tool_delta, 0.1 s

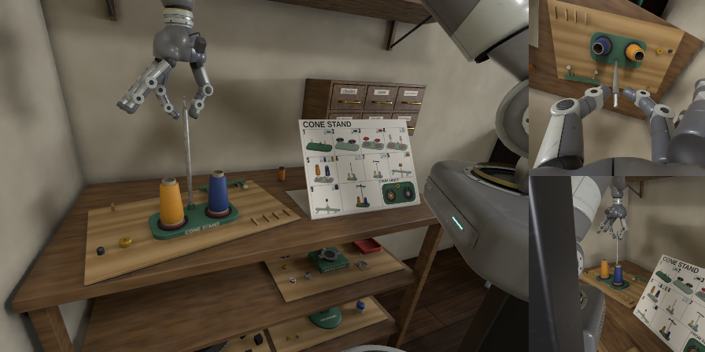R -190 92 625, -1 100 0, -78 0 -63, 21, tips 0 -23 176, 30 125 157, 0 21 178, -30 125 157. Base. Camera 1170, 2 38 93, 100 -5 0

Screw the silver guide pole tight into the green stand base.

R501500500500501450501t500500500i500500500m500500500r500500500 B500500500
